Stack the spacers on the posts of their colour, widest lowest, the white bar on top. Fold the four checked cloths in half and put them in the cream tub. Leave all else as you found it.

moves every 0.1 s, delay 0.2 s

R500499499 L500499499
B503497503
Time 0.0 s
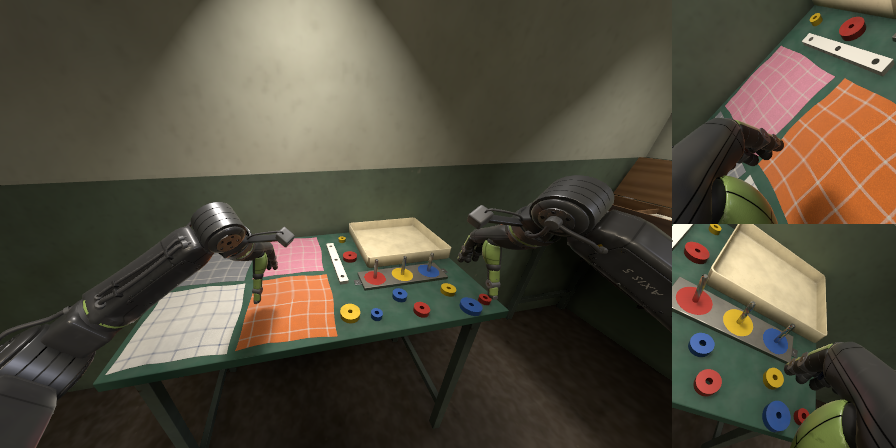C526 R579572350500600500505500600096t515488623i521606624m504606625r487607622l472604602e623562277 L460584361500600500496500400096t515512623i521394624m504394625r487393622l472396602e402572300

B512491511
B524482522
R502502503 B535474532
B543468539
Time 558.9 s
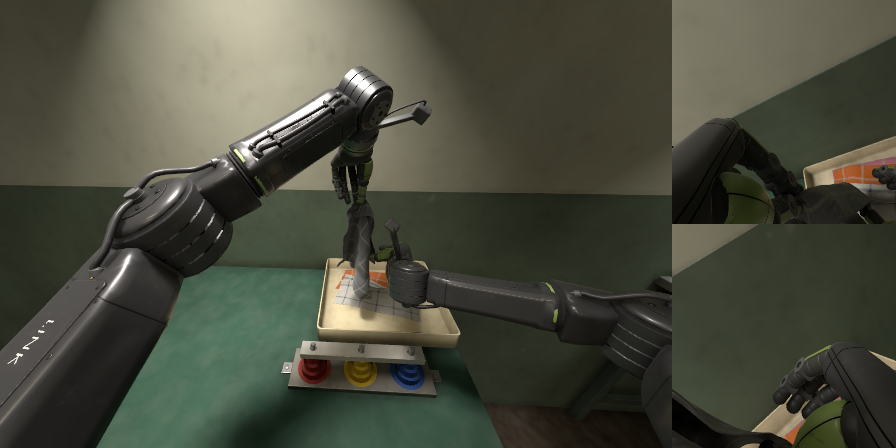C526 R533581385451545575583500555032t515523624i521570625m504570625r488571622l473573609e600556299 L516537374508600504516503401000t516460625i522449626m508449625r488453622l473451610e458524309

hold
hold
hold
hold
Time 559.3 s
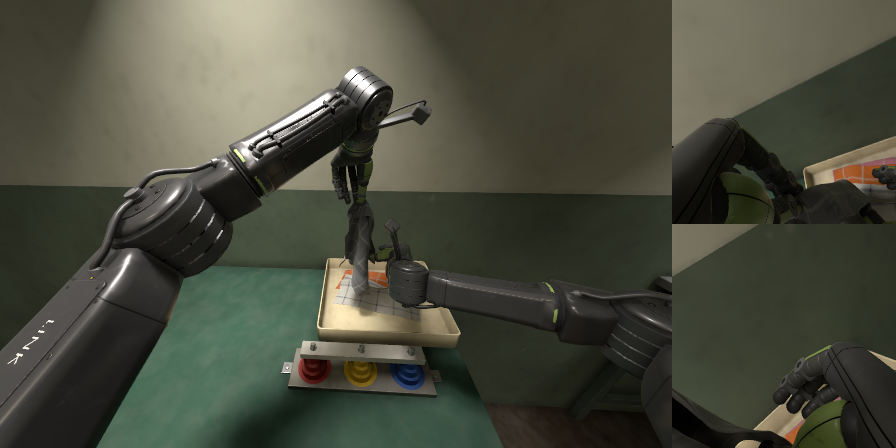C526 R533581385451545575583500555032t515523624i521570625m504570625r488571622l473573609e600556299 L516537374508600504516503401000t516460625i522449626m508449625r488453622l473451610e458524309

hold
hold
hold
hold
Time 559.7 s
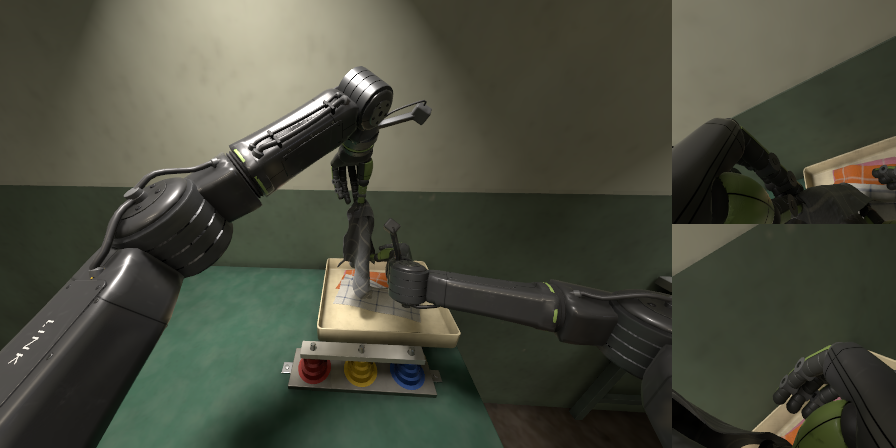C526 R533581385451545575583500555032t515523624i521570625m504570625r488571622l473573609e600556299 L516537374508600504516503401000t516460625i522449626m508449625r488453622l473451610e458524309

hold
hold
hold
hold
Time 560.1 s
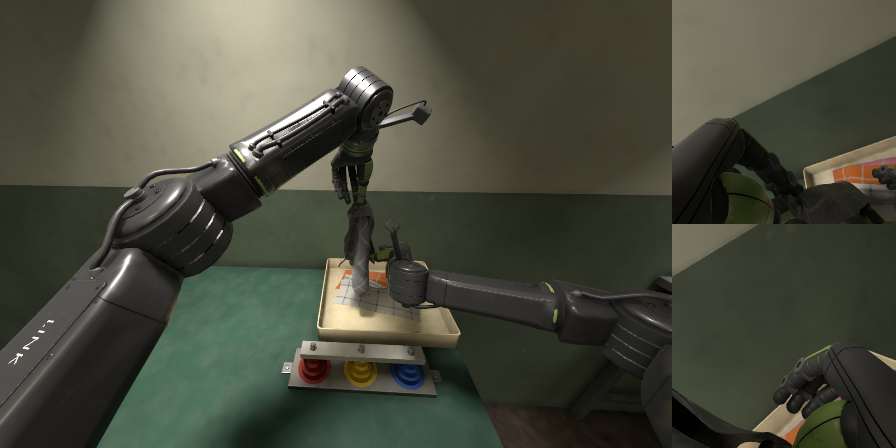C526 R533581385451545575583500555032t515523624i521570625m504570625r488571622l473573609e600556299 L516537374508600504516503401000t516460625i522449626m508449625r488453622l473451610e458524309

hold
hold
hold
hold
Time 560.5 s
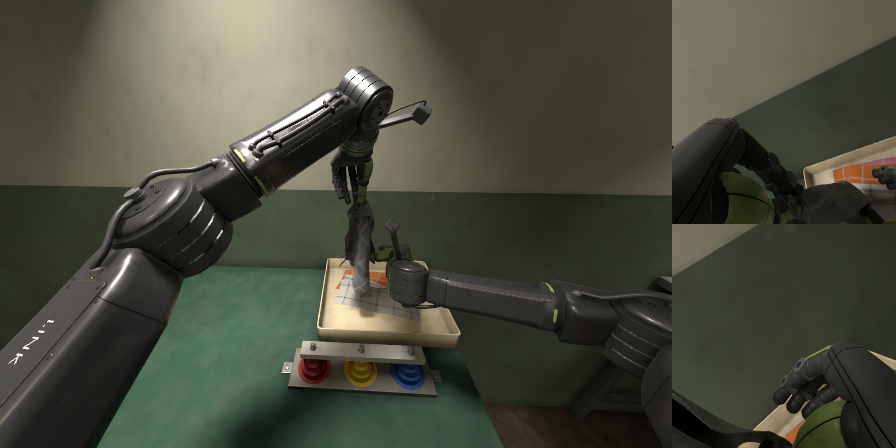C526 R533581385451545575583500555032t515523624i521570625m504570625r488571622l473573609e600556299 L516537374508600504516503401000t516460625i522449626m508449625r488453622l473451610e458524309

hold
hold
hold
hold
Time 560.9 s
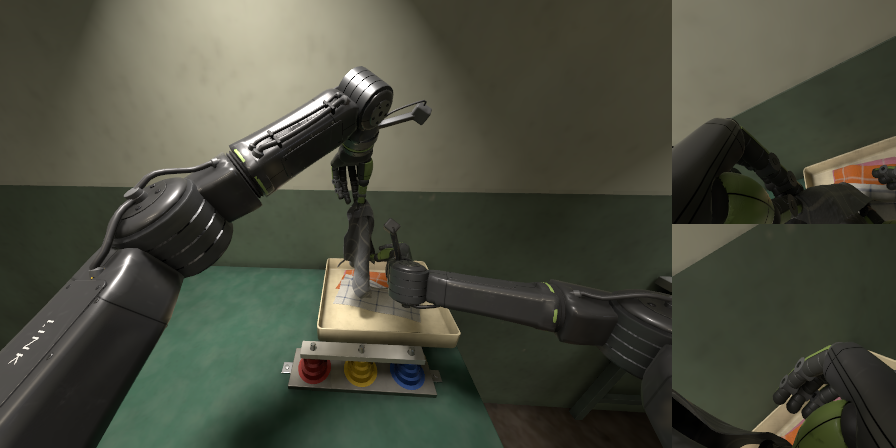C526 R533581385451545575583500555032t515523624i521570625m504570625r488571622l473573609e600556299 L516537374508600504516503401000t516460625i522449626m508449625r488453622l473451610e458524309

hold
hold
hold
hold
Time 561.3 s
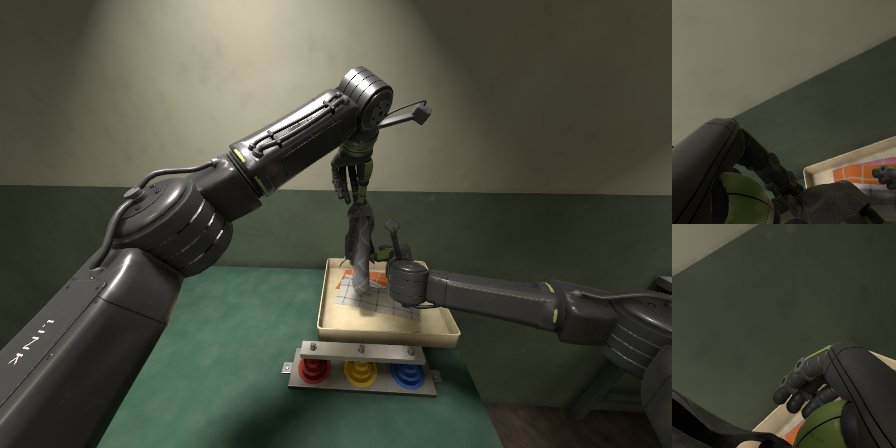C526 R533581385451545575583500555032t515523624i521570625m504570625r488571622l473573609e600556299 L516537374508600504516503401000t516460625i522449626m508449625r488453622l473451610e458524309

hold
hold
R499498500
R497498501
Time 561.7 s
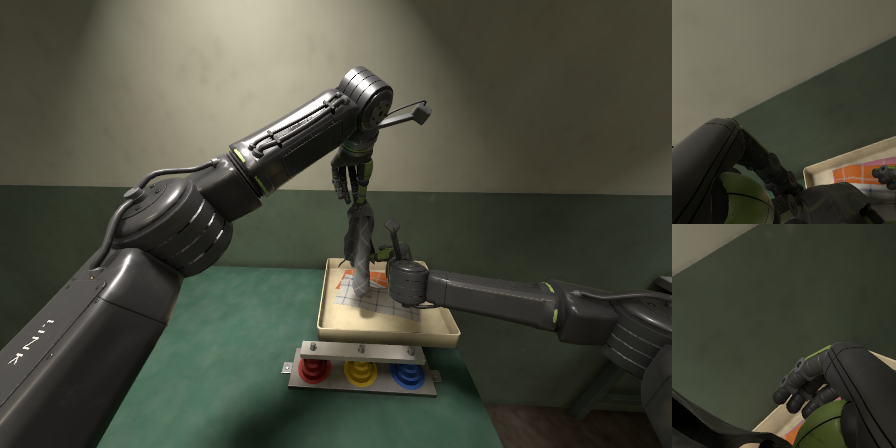C526 R533581385451545575583500555032t515523624i521570625m504570625r488571622l473573609e600556299 L516537374508600504516503401000t516460625i522449626m508449625r488453622l473451610e458524309

R495498501
R494499502
R494499502
R494498502
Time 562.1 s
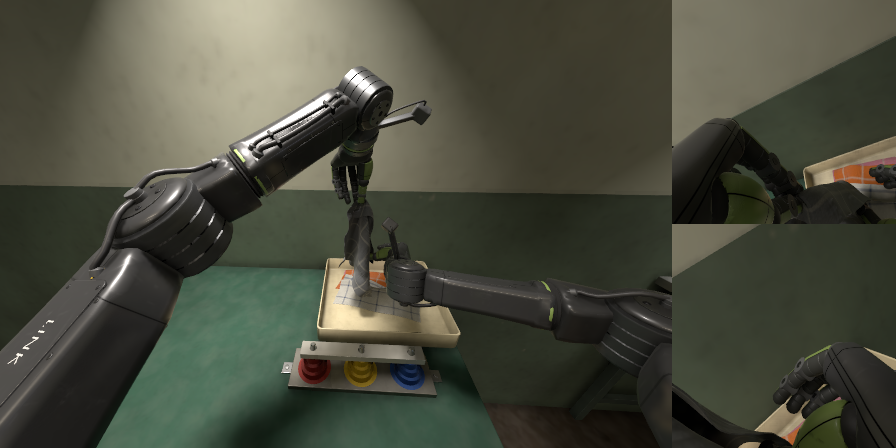C526 R532581386451545575583500555032t515523624i521570625m504570625r488571622l473573609e599556300 L516537374508600504516503401000t516460625i522449626m508449625r488453622l473451610e458524309

R495498501499499500500
R496498500
R498498499500500500500
hold
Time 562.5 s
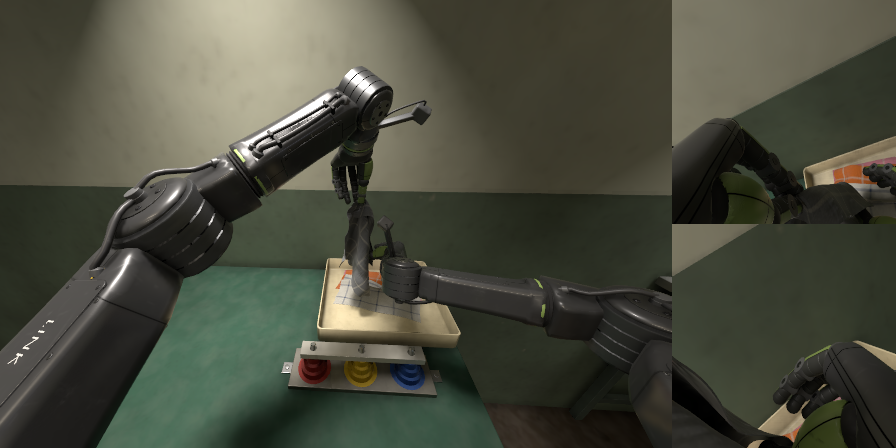C526 R530581387450546574583500556032t515523624i521570625m504570625r488571622l473573609e598556301 L516537374508600504516503401000t516460625i522449626m508449625r488453622l473451610e458524309

hold
hold
hold
hold
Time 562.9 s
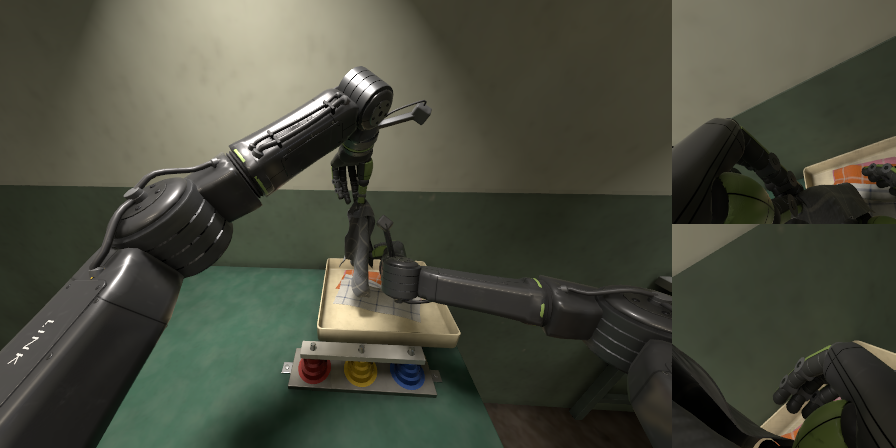C526 R530581387450546574583500556032t515523624i521570625m504570625r488571622l473573609e597556301 L516537374508600504516503401000t516460625i522449626m508449625r488453622l473451610e458524309

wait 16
Rt500505500i500496500m500496500r500495500l500495500
R498499498
Ri500496500m500496500r500495500l500495500
R497499497t500504500i500496500m500496500r500495500l500495500
Rt500504500i500496500m500496500r500495500l500495500
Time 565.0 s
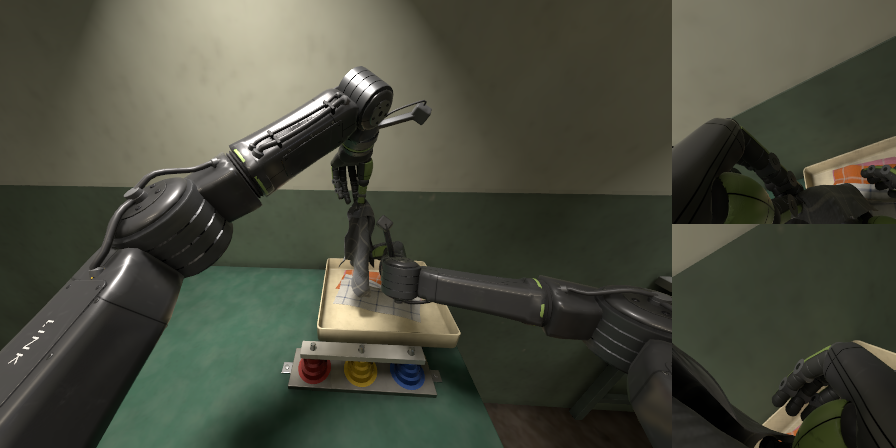C526 R529581386450546574583500556024t515528624i521566625m504567625r488566622l472568609e597556301 L516537374508600504516503401000t516460625i522449626m508449625r488453622l473451610e458524309

R498498498t500504500i500496500m500496500r500495500l500496500
R498498498t500504500i500495500m500496500r500495500l500496500
R498498497t500504500i500495500m500496500r500495500l500496500
R498498497t499504500i500495500m500496500r500495500l500496500
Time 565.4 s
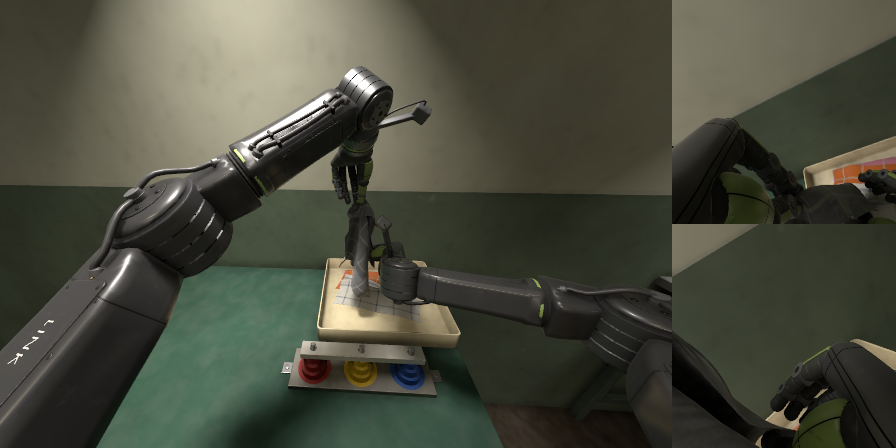C526 R529581386450546574583500556014t516532624i521561625m504562625r488560622l472563609e597556301 L516537374508600504516503401000t516460625i522449626m508449625r488453622l473451610e458524309

R498498498t499504500i500495500m500495500r500495500l500496500
Rt500504500i500495500m500495500r500495500l500496500
Rt500504500i500495500m500495500r500495500l500496500
Rt500505500i500495500m500495500r500495500l500496500
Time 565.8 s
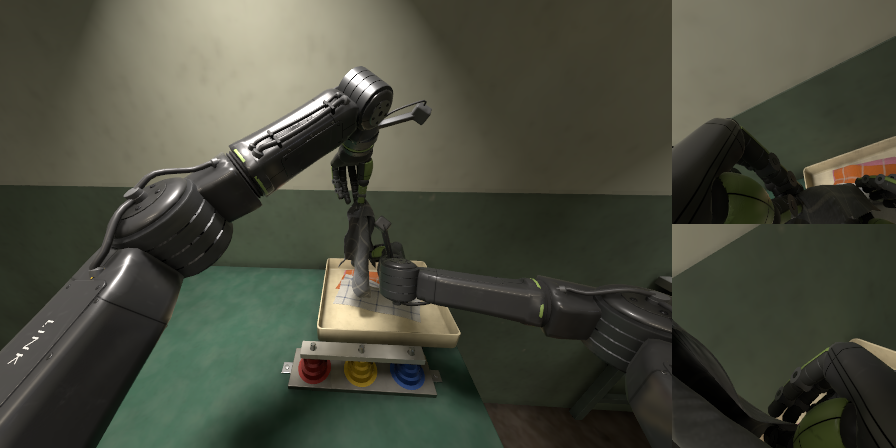C526 R528581385450546574583500556004t515537624i521555626m504556625r488554622l472558609e597556301 L516537374508600504516503401000t516460625i522449626m508449625r488453622l473451610e458524309

Rt500505500i500495499m500495500r500494500l500496500
Rt500505500i500494499m500495500l501495500
Rt500507499m500495500l501495500
Rt501511497i499493498m500498499
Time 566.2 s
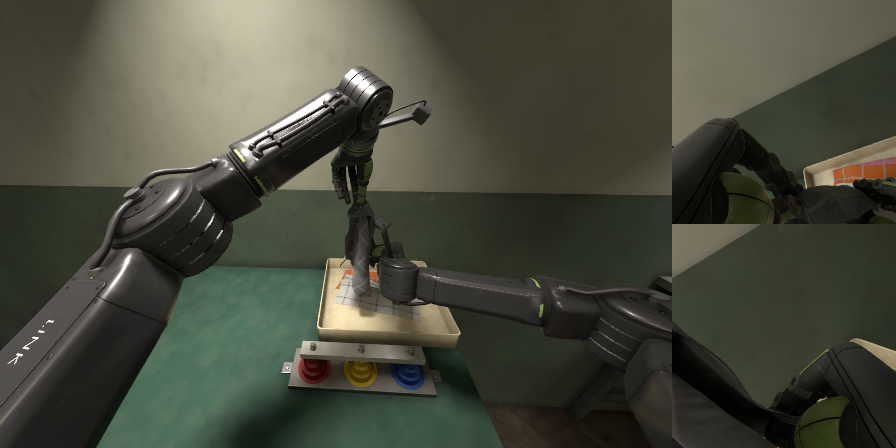C526 R528581385450546574583500556000t515539625i521552626m504550626r487548622l472553609e597556301 L516537374508600504516503401000t516460625i522449626m508449625r488453622l473451610e458524309

Rt503527488i498485494m501494496
Rt505540478i497477489m501489493
Rt506542475i498475487m501488493
Ri498476488
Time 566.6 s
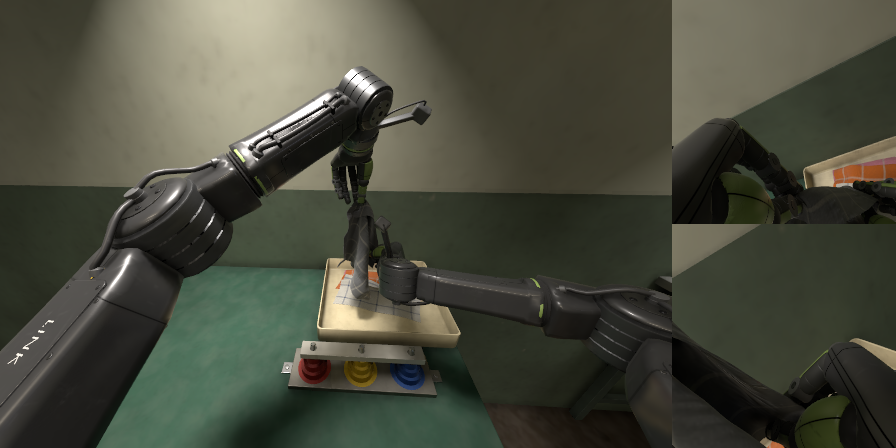C526 R528581385450546574583500556000t514542625i520551626m503550625r488547622l473549609e597556301 L516537374508600504516503401000t516460625i522449626m508449625r488453622l473451610e458524309

Rt506538477
hold
hold
hold
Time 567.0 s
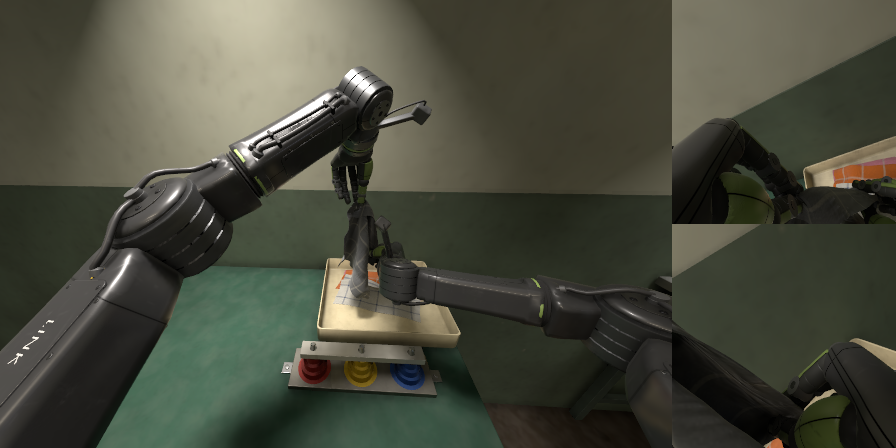C526 R528581385450546574583500556000t516545624i522551626m507550625r488547622l473549609e597556301 L516537374508600504516503401000t516460625i522449626m508449625r488453622l473451610e458524309

hold
hold
hold
hold
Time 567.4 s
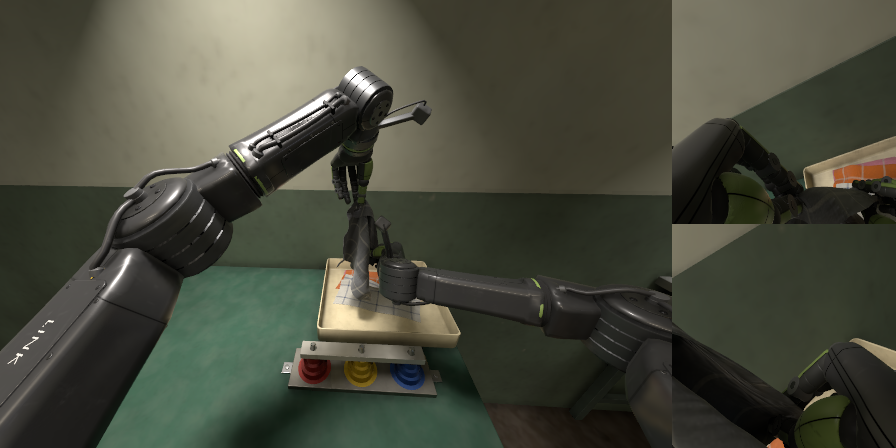C526 R528581385450546574583500556000t516545624i522551626m507550626r488547622l473549609e597556301 L516537374508600504516503401000t516460625i522449626m508449625r488453622l473451610e458524309

hold
hold
hold
hold
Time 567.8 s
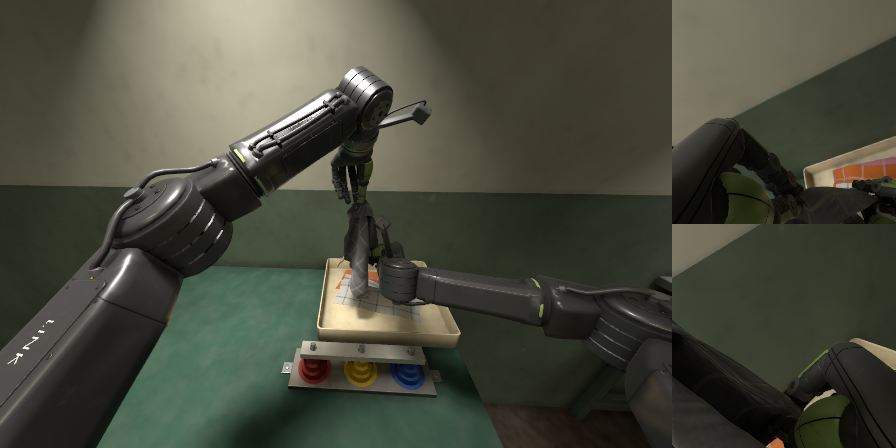C526 R528581385450546574583500556000t516545624i522551626m507550626r488547622l473549609e597556301 L516537374508600504516503401000t516460625i522449626m508449625r488453622l473451610e458524309

hold
hold
hold
hold
hold
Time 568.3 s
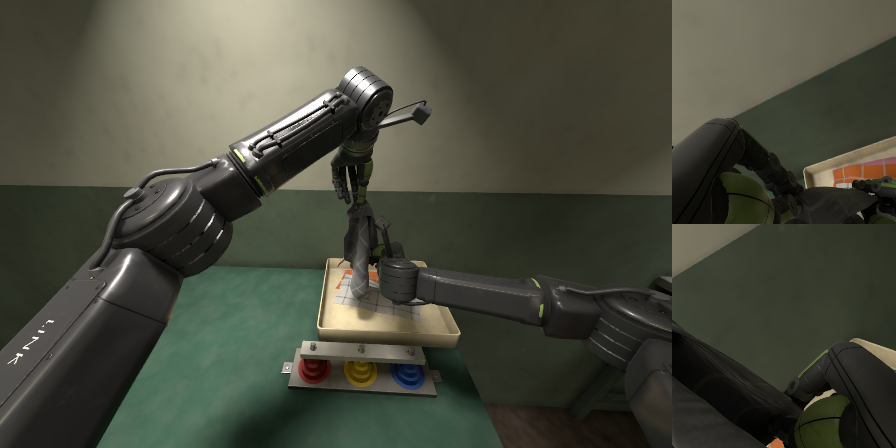C526 R528581385450546574583500556000t516545624i522551626m507550626r488547622l473549609e597556301 L516537374508600504516503401000t516460625i522449626m508449625r488453622l473451610e458524309

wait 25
R502497500500499498500
R506495501499497497500 L499499499500501500500e500496498
R509493502498496496500 L499499500500502500500e499495498
R510493501498495495500 L498499500500502500500e498497499
